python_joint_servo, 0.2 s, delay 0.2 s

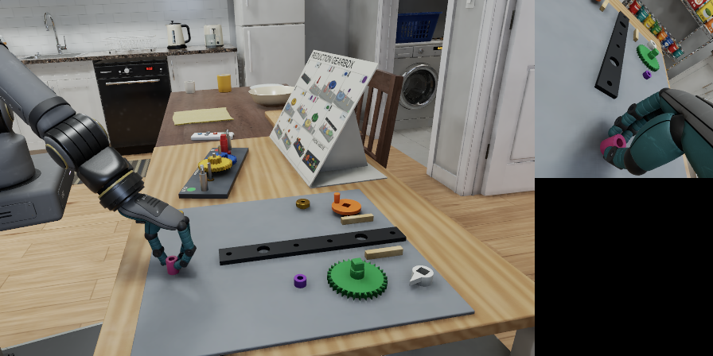R joints 83 42 30 93 0 17 -34, 377 -429 29, 0 0 -100, 85 -53 0, 10, tips 13 26 104, 20 47 105, 5 50 105. Torso joints 470. Base. Camera 359 -946 363, 30 87 -39, 94 -34 -4
arm.servo_j([1.444, 0.731, 0.515, 1.630, 0.005, 0.290, -0.590])
arm.gripper.move(0.010)
arm.move_thumb(0.013, 0.026, 0.104)
arm.move_index(0.020, 0.047, 0.105)
arm.move_middle(0.005, 0.050, 0.105)
torso.move(0.470)
base.move(0.000, 0.000, 0.000)

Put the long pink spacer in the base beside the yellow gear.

arm.servo_j([1.408, 0.600, 0.515, 1.713, 0.028, 0.310, -0.524])
arm.gripper.move(0.000)
arm.move_thumb(0.014, 0.037, 0.101)
arm.move_index(0.019, 0.042, 0.103)
arm.move_middle(0.005, 0.046, 0.103)
